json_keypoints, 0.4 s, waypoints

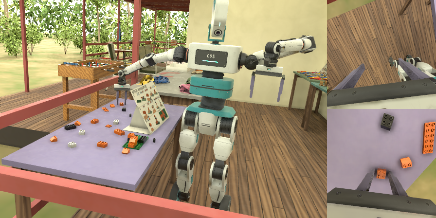R -81 -783 17, 0 0 -100, 60 -80 0, 52. L 329 361 326, 0 0 -100, 0 -100 0, 128. Base. Camera 1879 439 618, -89 -38 -26, -41 91 7
{"right": {"points": [-80.9, -783.3, 137.3, -102.8, -754.0, 17.4, -59.2, -811.9, 17.2]}, "left": {"points": [329.2, 361.5, 445.6, 329.2, 287.5, 325.6, 329.2, 435.5, 325.6]}, "base": [0.0, 0.0, 0.000]}

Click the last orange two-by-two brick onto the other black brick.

{"right": {"points": [-80.8, -783.1, 137.3, -90.8, -769.9, 17.3, -71.3, -795.8, 17.3]}, "left": {"points": [329.2, 361.5, 445.5, 329.2, 287.5, 325.5, 329.2, 435.5, 325.5]}}
